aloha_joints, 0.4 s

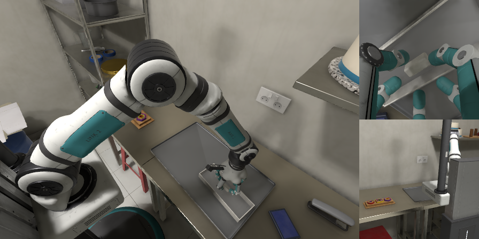R joints 28 44 99 0 37 -23, 543 -258 882, 0 0 -100, 100 -9 0, 50, tips 0 -33 147, 31 -10 146, 19 26 146, -19 27 146, -31 -10 146. Torso joints 737. Base. Camera 140 -377 1595, 49 54 -69, 76 -65 3
[0.492, 0.760, 1.732, 0.003, 0.650, -0.401, 0.31, 0.000, -0.033, 0.147, 0.031, -0.010, 0.146, 0.019, 0.026, 0.146, -0.019, 0.027, 0.146, -0.031, -0.010, 0.146, 0.737, 0.000, 0.000, 0.000]

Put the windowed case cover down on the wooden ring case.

[0.491, 0.796, 1.724, 0.003, 0.622, -0.400, 0.32, 0.000, -0.033, 0.146, 0.032, -0.010, 0.147, 0.019, 0.027, 0.146, -0.019, 0.027, 0.146, -0.032, -0.011, 0.146, 0.737, 0.000, 0.000, 0.000]
